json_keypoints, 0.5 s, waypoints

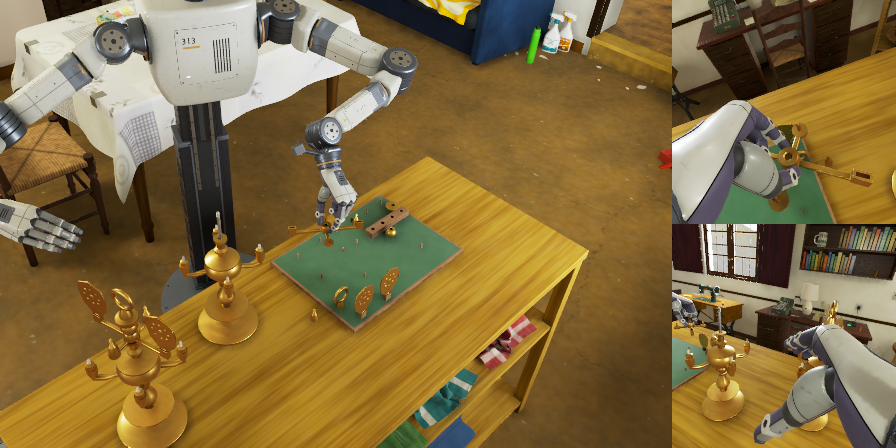R 550 -425 1179, 2 69 -72, 79 44 44, 96, tips 15 -12 123, 21 106 124, 4 106 125, -13 107 122, -28 104 102. L 596 158 1063, 16 -34 -93, -91 -42 0, 13, tips 15 -26 124, 15 -63 125, 7 -45 63, -10 -42 56, -22 -42 51. Base. Camera 1721 -324 2156, -68 31 -66, 38 93 4
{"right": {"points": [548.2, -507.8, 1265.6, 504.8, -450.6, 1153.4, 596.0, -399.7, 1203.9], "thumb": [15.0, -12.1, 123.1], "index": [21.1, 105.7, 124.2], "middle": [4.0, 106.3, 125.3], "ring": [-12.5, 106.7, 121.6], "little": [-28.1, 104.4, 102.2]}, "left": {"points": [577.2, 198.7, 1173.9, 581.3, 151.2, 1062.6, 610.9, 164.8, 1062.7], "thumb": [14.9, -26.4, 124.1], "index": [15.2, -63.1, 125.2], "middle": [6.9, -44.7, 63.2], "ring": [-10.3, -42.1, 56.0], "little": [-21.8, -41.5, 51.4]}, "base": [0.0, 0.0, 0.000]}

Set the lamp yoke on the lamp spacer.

{"right": {"points": [548.1, -508.1, 1265.3, 504.7, -450.8, 1153.1, 595.8, -400.0, 1203.7]}, "left": {"points": [598.9, 121.8, 1273.2, 590.6, 75.9, 1162.2, 610.6, 76.7, 1162.2], "thumb": [16.0, -38.4, 120.5], "index": [17.0, -50.9, 121.6], "ring": [-10.3, -43.6, 55.3], "little": [-21.4, -41.5, 51.3]}, "base": [0.0, -0.1, 0.000]}
